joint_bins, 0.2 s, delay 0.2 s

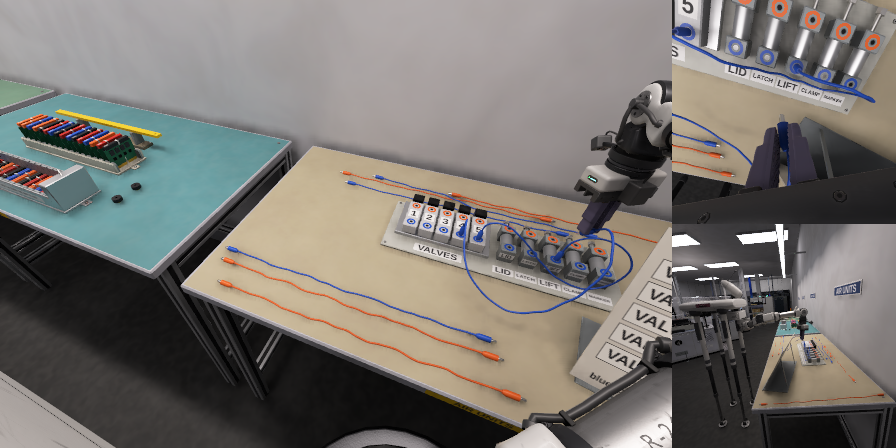R joints 52 107 -96 59 -74 99 -25, 821 -251 192, -9 -4 -100, 51 -86 -1, 10. Torso joints 656. Base. Camera 246 32 592, 67 29 -69, 39 -92 0

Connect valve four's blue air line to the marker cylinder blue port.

122 127 113 129 106 124 85 0 128 128 128 128
